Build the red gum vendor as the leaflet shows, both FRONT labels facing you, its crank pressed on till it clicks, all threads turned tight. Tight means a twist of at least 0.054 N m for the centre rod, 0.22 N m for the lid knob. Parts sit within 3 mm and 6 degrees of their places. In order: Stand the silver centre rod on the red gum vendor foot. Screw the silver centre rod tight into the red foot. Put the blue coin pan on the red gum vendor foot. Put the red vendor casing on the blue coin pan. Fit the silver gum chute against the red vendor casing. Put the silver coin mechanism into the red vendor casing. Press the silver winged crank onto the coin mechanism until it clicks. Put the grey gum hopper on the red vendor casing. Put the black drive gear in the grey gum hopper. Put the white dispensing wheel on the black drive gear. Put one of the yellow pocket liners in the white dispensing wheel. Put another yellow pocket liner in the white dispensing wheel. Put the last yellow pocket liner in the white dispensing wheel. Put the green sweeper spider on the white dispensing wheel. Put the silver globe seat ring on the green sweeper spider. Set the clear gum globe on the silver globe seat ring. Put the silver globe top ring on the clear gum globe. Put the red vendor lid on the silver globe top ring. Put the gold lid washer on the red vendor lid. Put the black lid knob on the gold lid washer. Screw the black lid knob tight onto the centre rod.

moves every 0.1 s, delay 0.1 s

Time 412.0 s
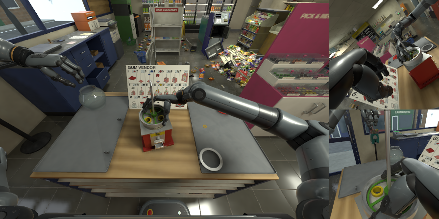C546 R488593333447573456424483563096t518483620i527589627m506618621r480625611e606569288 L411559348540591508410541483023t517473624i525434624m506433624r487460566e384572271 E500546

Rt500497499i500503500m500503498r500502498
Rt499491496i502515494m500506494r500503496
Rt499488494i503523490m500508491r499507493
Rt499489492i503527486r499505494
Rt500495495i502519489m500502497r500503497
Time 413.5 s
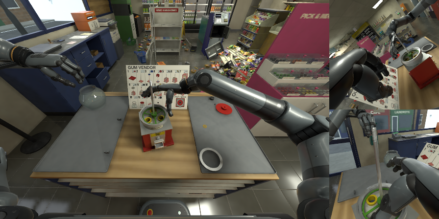C546 R492581339447573456424483563096t517469610i531623612m506625613r480625609e606565290 L411559348540591508410541483023t517473624i525434624m506433624r487460566e384572271 E500546

R517486527
R513491520
R507495511
hold
hold
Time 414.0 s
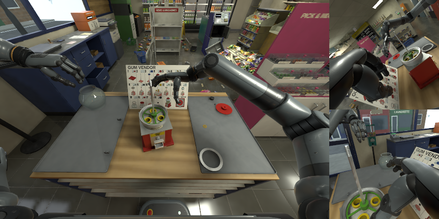C546 R499576350447572456424484563096t517469610i531623612m506625613r480625609e603564292 L411559348540591508410541483023t517473624i525434624m506433624r487460566e384572271 E500546

hold
hold
Lt500502500i500496500
R501500500 Lt499516502i502479500m500489501r500500506
Lt499539498i504458495m500470499r500490529
R500500500 Lt500553489i505451488m500452492r497452547
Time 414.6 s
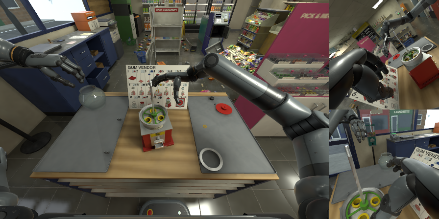C546 R499576350447573456424484563096t517469610i531623612m506625613r480625609e603564293 L411559348540591508410541483040t516481625i526422625m506427625r487460570e384572271 E500546

Lt501546483i504460484m500450484r494425536
Lt501530483m500467486r493425511
Li501487491
Lt500505495m500493495
Lr499490494
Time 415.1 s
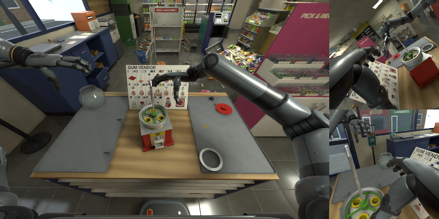C546 R499576350447573456424484563096t517469610i531623612m506625613r480625609e603564293 L411559348540591508410541483096t517536607i532372608m506373610r480377609e384572271 E500546

Li500499499
R502498500501500500500 L499501501500499500500
R506495500e504494498 L498502503499497500500
R512490499503499500500 L496503506498494501500t500494504i499506505m500505505r501506505
R520483499505499500500 L493506510498491502500t500492508i499511509m500511509r501511510
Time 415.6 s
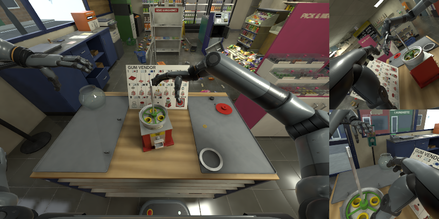C546 R501574350447573457424483563096t517469610i531623612m506625613r480625609e604563292 L410559349540591509411540479096t517537606i532370606m506369608r480370604e384572271 E500546

R529478498506499499500 L490508514497488502500t500488509i499511509m500512509r501511509
R536474498507498499500 L488510516496485502500t500487508i499511509m500512509r501511508
R541474498509497500500 L487511519496483502500t500496503i500501500m500500499r500504503
R543479498510497500500 L486512520496483503500t500489506i500505502m500502500r500503502
R545485498510497499500e517492478 L486512520496483503500t500503499i500504502m500503502r500502501
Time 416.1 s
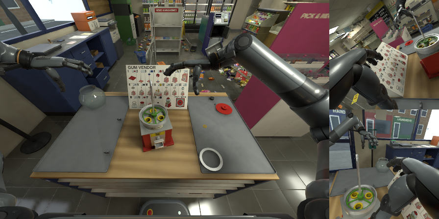C546 R519562349449579467422474557096t517469610i531623612m506625613r480625609e612558285 L404564358533594512419535454096t517523617i530383617m506382618r481384616e383572270 E500546

R549490498510497499500e517491476 L487512520496482503500t500503498i500503502m500503503
R550494498511496499500 L487512520496482503500t500501499i500502502m500503503r500502501
R550497498511496498500 L486512520496482503500
R550499498511496498500 L486512520496482503500t500497501
R551501498511495498500 L486512520496483503500
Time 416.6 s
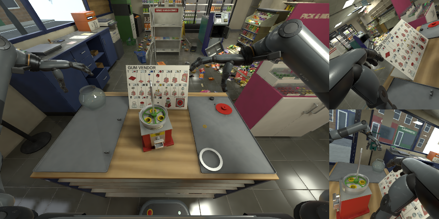C546 R546558349453586482418465546096t517469610i531623612m506625613r480625609e620555272 L396572370524596513438526426096t517521618i530387619m506386621r481386617e382571270 E500546

R551501498512495498500e508496482 L487511520496483503500
R550502498512495498500e507494483 L487511521496482503500
R549502497511495497500 L487512521496482503500
R549501497511495497500 L487512521496482503500
R545500498511495498500 L486513521496482503500
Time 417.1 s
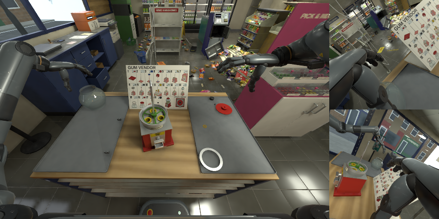C546 R574559348457590498414460530096t517469610i531623612m506625613r480625609e625553262 L388578381516598511465516408096t517520618i530387619m506386621r481386617e384569273 E500546

R539500499509496498500 L486513521496482503500
R530500499507497498500 L487512521496483503500
R520500499504498498500 L487512521496482503500
R510500500502498499500 L486512521496482503500
R503499500501499499500 L486512521496483503500
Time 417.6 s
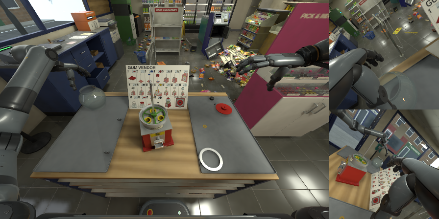C546 R590558347460591509411459519096t517469610i531623612m506625613r480625609e625554260 L380585392508599506498506400096t517520618i530387619m506386621r481386617e388567281 E500546

R501500500 L488511520496484503500
L490509517497486502500
L493507512498489502500
L496504508499493502500
L497502505
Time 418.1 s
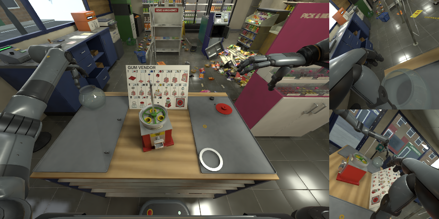C546 R591558347460591509410459518096t517469610i531623612m506625613r480625609e625554260 L374590401504600501523500403096t517520618i530387619m506386621r481386617e397564292 E500546

L498501501500499501500
L500500500
hold
hold
L502510501
L502522501
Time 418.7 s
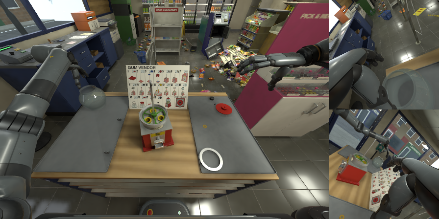C546 R591558347460591509410459518096t517469610i531623612m506625613r480625609e625554260 L373590402503600501524500403096t517520618i530387619m506386621r481386617e398563293 E500546

L501529501
L501530501
L500522500
L500513499
hold
